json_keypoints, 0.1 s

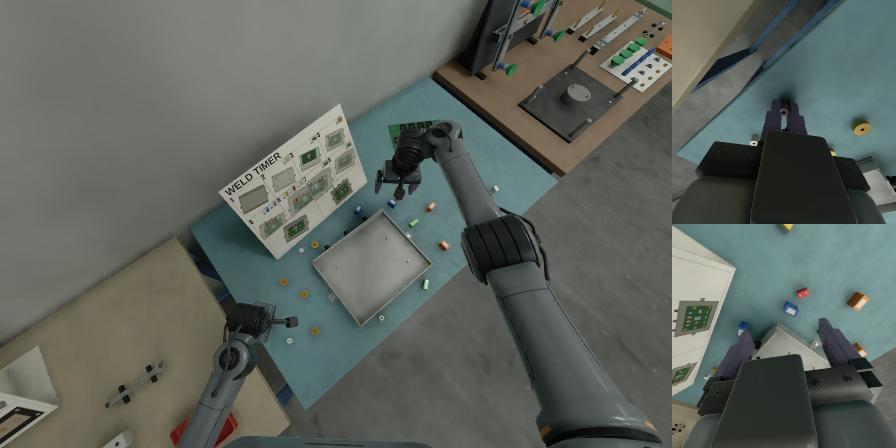R 631 -165 967, 0 0 -100, 0 -100 0, 94. L 227 198 867, 0 0 -100, 99 -17 0, 12. Base. Camera 216 2 1714, 36 1 -93, 3 -100 0
{"right": {"points": [630.4, -165.3, 1087.1, 630.6, -108.4, 967.0, 630.6, -222.4, 967.2]}, "left": {"points": [226.5, 198.9, 987.2, 242.7, 195.7, 867.3, 210.9, 201.2, 867.1]}, "base": [0.0, 0.0, 0.000]}

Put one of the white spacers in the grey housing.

{"right": {"points": [630.6, -165.4, 1087.4, 630.6, -108.3, 967.4, 630.5, -222.3, 967.4]}, "left": {"points": [226.3, 199.0, 987.1, 240.4, 196.1, 867.2, 213.2, 200.8, 867.0]}, "base": [0.1, 0.0, 0.000]}
